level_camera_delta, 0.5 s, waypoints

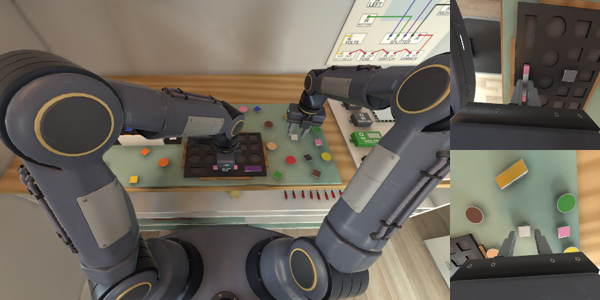R 264 565 448, 0 100 0, 98 0 -18, 38. L 1 563 310, 0 100 0, -1 0 100, 9. Base. Head -1 56. Camera 610, 0 83 55, 100 0 0

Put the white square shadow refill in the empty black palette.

R499509500 L500507500500500500491 B500500500
